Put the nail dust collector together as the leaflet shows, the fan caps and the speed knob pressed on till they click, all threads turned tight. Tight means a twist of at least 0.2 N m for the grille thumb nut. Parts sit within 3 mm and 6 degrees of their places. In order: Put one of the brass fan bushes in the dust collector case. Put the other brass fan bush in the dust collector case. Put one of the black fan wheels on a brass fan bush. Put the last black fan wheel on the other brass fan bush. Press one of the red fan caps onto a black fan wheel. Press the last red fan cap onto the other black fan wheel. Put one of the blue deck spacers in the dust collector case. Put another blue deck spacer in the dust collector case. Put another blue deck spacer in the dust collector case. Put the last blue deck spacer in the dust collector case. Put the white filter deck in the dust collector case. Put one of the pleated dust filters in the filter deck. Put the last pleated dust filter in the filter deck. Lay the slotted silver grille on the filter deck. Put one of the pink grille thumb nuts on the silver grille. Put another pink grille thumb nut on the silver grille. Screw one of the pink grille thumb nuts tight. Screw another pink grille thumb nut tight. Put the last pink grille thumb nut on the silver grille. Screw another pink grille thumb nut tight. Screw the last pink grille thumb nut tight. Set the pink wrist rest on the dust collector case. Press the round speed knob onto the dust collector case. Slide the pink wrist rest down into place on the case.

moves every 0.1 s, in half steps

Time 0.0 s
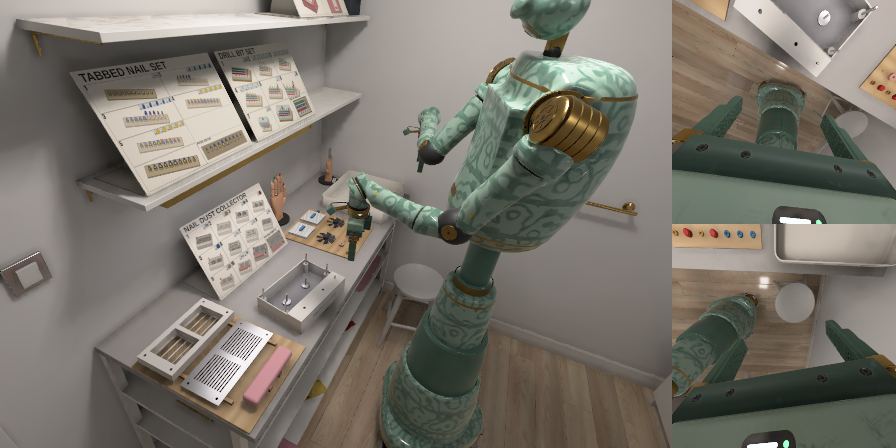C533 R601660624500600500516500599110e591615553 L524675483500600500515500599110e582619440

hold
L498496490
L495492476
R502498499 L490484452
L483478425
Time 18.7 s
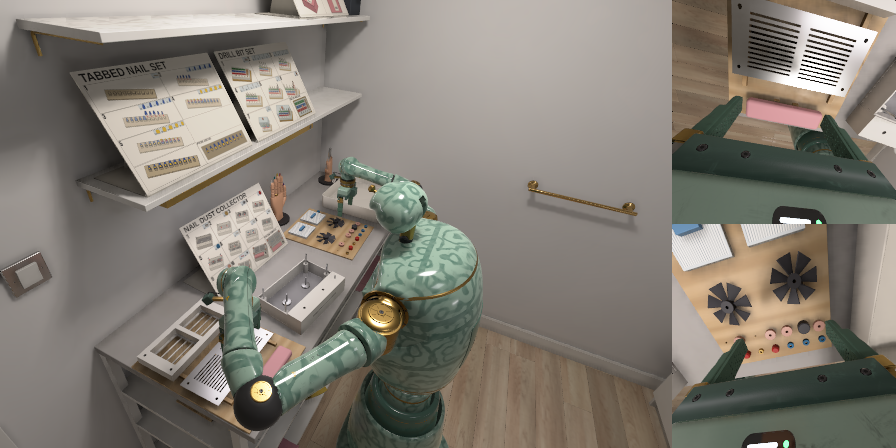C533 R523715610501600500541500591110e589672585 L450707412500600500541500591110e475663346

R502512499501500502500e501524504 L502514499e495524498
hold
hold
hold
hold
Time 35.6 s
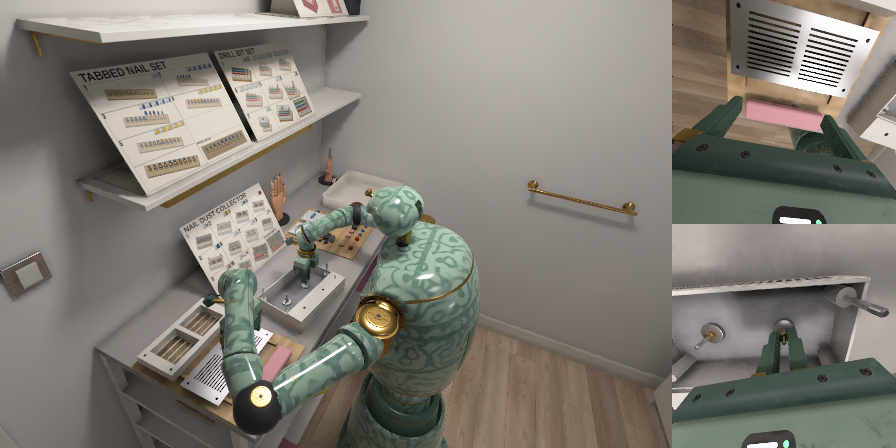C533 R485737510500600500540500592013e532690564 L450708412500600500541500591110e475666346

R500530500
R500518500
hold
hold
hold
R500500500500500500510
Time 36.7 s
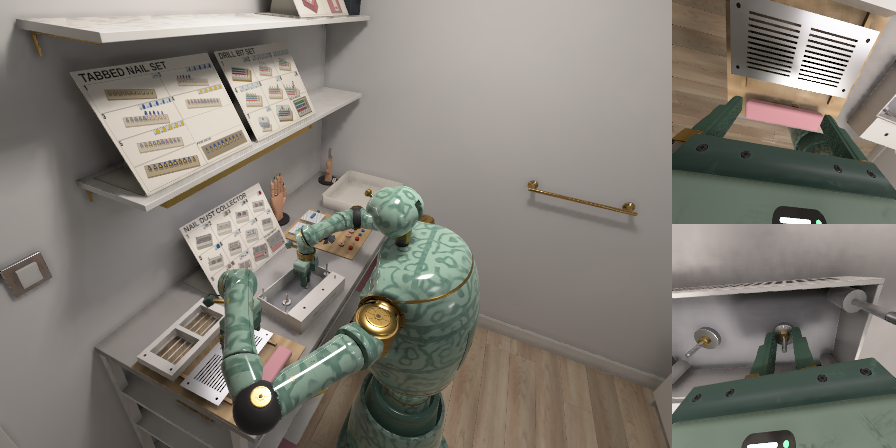C533 R485739510500600500540500592023e533694563 L450708412500600500541500591110e475666346

R503448501
R503420503
R510406515e500430517
R525408535e521434530
R539434560500502500500e545452542
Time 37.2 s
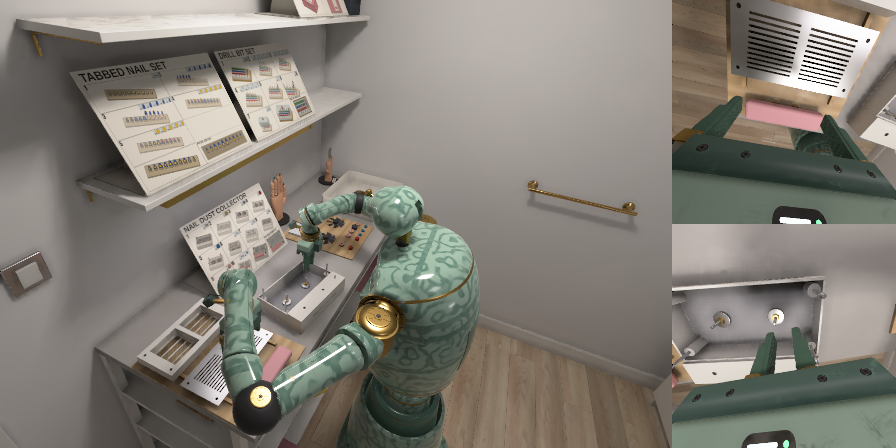C533 R488718515499600500540501592023e534679568 L450708412500600500541500591110e475666346

R549472579e571482553
R551500594e585504552
R545514602e590514546
R536518606501500497512e586516537
R525518606501502497500e578516527
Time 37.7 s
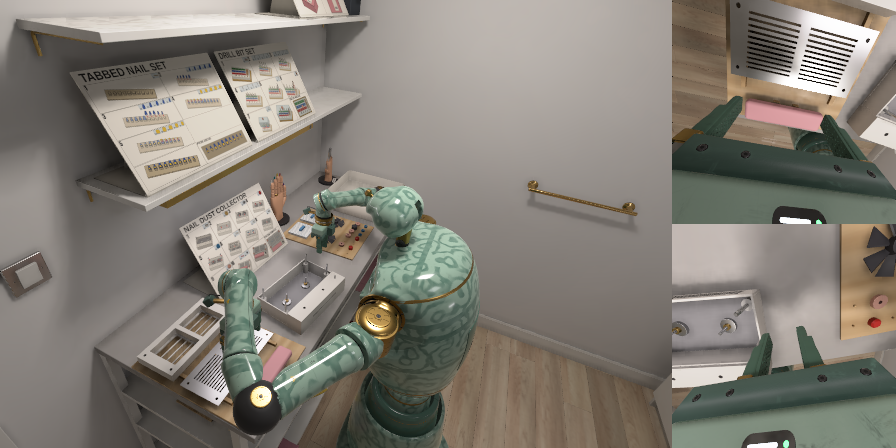C533 R499718538500600499541501591035e555679581 L450708412500600500541500591110e475666346

R518516609e570514519
R514516611
R512516610
R507518609
R506520612503502501500
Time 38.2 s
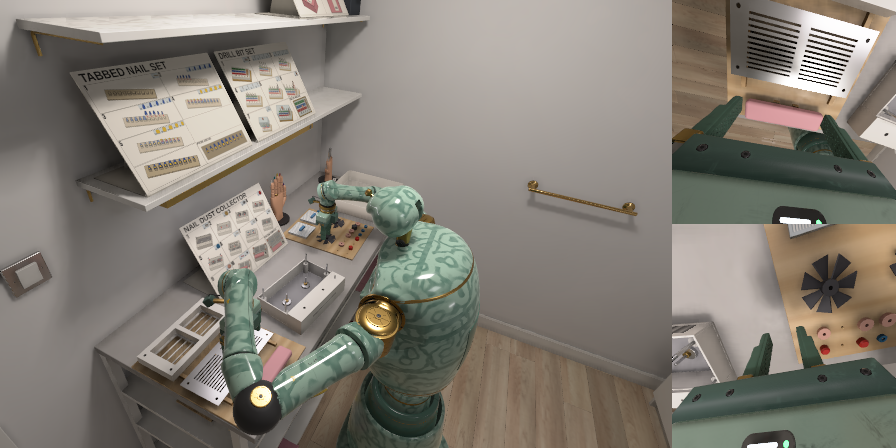C533 R502723569501600499542501591035e571682584 L450708412500600500541500591110e475666346

R505522610
R505526597
R505532576
R504530548
R502522521
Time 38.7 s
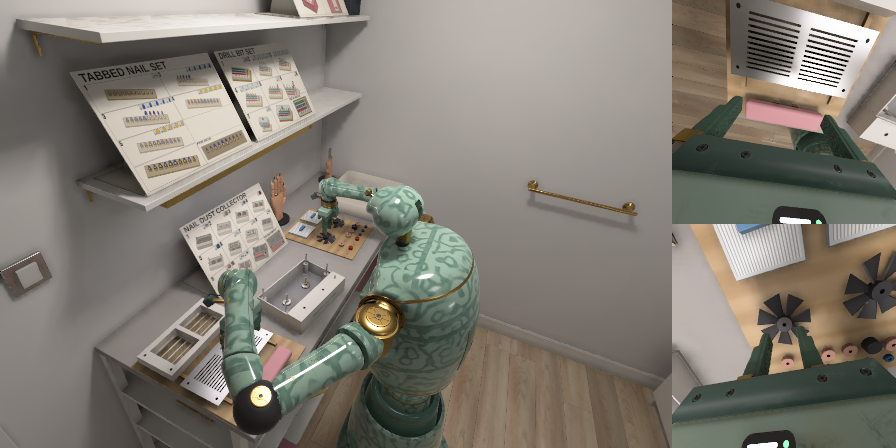C533 R503731589500600499542500591035e575685584 L450708413500600500541500591110e475666346

R500514504
hold
R500500500
hold
hold
R500510500
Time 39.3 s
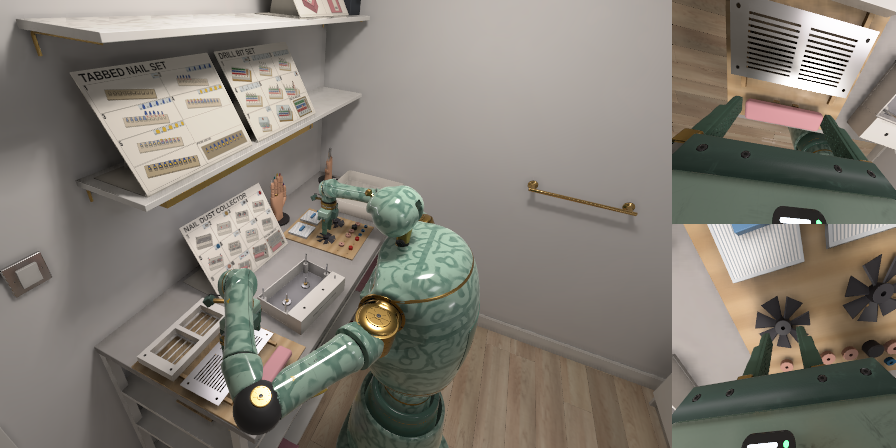C533 R503732590500600500543500591035e575685584 L450708413500600500541500591110e475666346

R500520500
R499528498
R497526499
R499524498e499518496
R500516500
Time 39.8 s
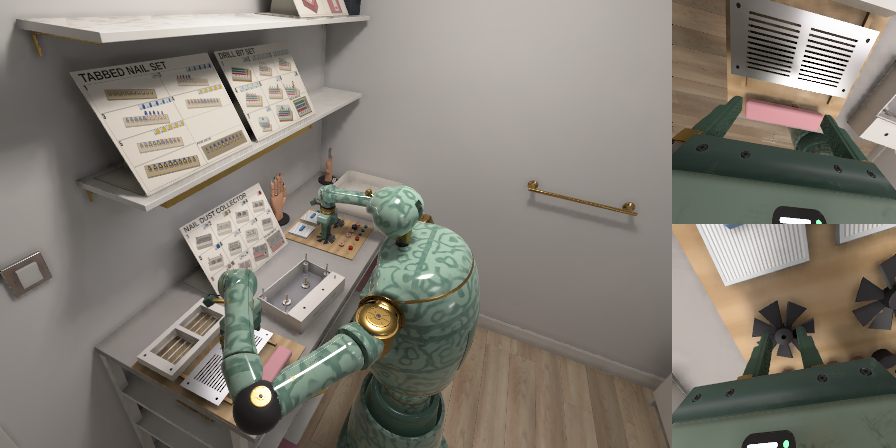C533 R502739589500600500542500591035e574689584 L450708412500600500541500591110e475666346

R502508499
hold
hold
R500500500500500500465
hold
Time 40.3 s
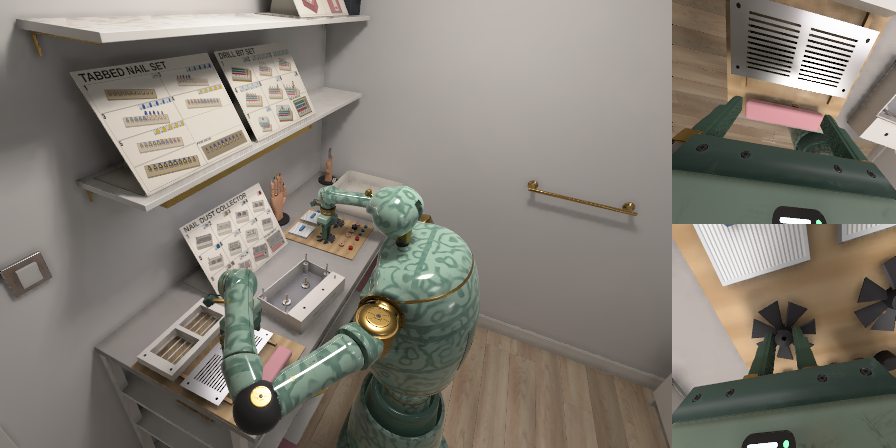C533 R502740590500600500543500591025e575690583 L450708412500600500541500591110e475666346

hold
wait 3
R500484500
R501464497
R497434488
R494416474
